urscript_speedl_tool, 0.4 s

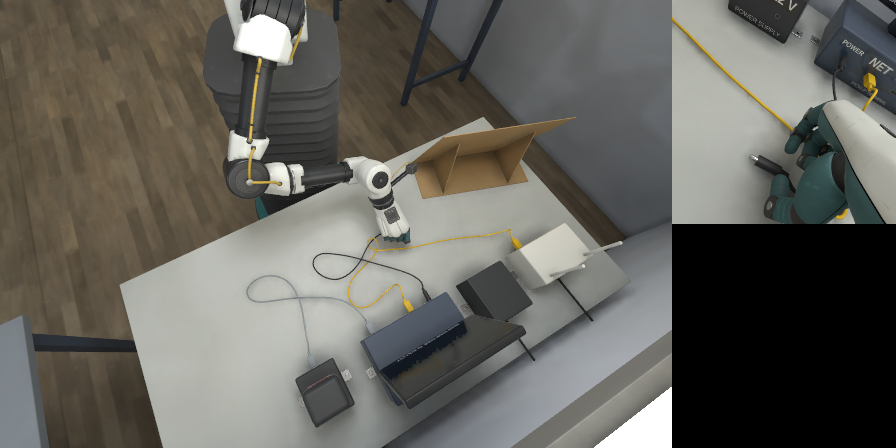R 190 866 343, 14 99 8, 46 0 -89, 13, tips 17 27 106, 17 67 108, 7 44 74, -10 40 66, -21 39 60. Base. Camera 1682, 1 92 39, 100 -1 0

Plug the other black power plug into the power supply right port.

speedl(in_tool([-0.001, -0.001, 0.042, 0.00, 0.00, 0.00]), a=5)
rq_move(221)
set_thumb([0.000, 0.000, 0.000])
set_index([0.000, 0.000, 0.000])
set_middle([0.000, 0.000, 0.000])
set_ring([0.000, 0.000, 0.000])
set_little([0.000, 0.000, 0.000])
set_base([0.000, 0.000, 0.000])
